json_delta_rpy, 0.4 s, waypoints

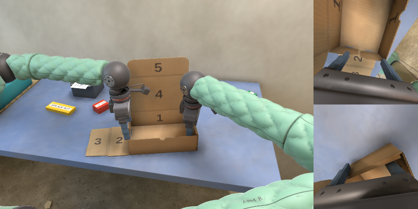R 694 -341 850, 18 2 -98, -98 -2 -18, 96. L 583 -129 884, -1 -8 -100, -93 -36 4, 93. Camera -33 -470 1466, 77 28 -57, 32 -95 -3

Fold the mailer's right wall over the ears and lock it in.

{"right": {"position": {"x": 6.3, "y": -5.7, "z": 5.8}, "rotation": {"roll": -2.7, "pitch": -7.5, "yaw": 3.0}}, "left": {"position": {"x": 1.6, "y": 1.3, "z": -12.0}, "rotation": {"roll": 0.9, "pitch": -0.7, "yaw": 0.0}, "grip": 0.85}}
